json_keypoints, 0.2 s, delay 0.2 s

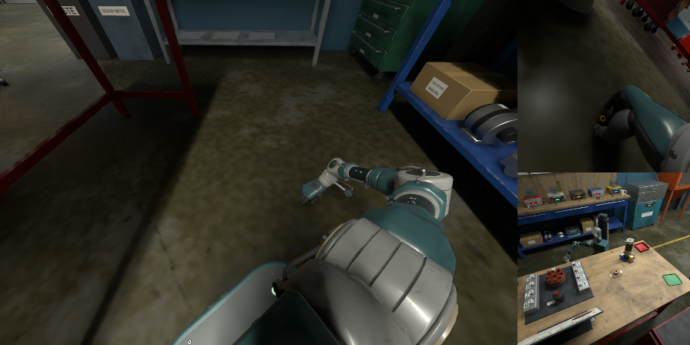R 295 -497 15, 0 0 -100, 31 95 0, 14, tips 15 26 125, 15 66 125, 6 43 74, -10 40 66, -21 39 60. Base. Head -38 50. Camera 111 -50 750, 51 -39 -77, -62 -79 0
{"arm": {"points": [295.4, -496.5, 135.0, 290.0, -512.7, 15.0, 300.5, -480.8, 14.9], "thumb": [15.3, 26.2, 124.7], "index": [15.2, 66.2, 125.4], "middle": [6.4, 43.4, 74.1], "ring": [-9.9, 40.3, 66.0], "little": [-21.5, 39.0, 59.8]}, "base": [0.0, 0.0, 0.000], "head": [-0.664, 0.874]}

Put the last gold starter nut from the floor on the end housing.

{"arm": {"points": [295.7, -496.2, 133.6, 292.3, -506.8, 13.7, 299.1, -486.0, 13.6], "thumb": [15.3, 35.3, 124.9], "index": [16.1, 57.8, 125.9], "middle": [6.3, 42.8, 73.6], "ring": [-9.9, 40.4, 66.1], "little": [-21.3, 39.0, 59.9]}, "base": [0.1, 0.0, 0.001], "head": [-0.661, 0.873]}
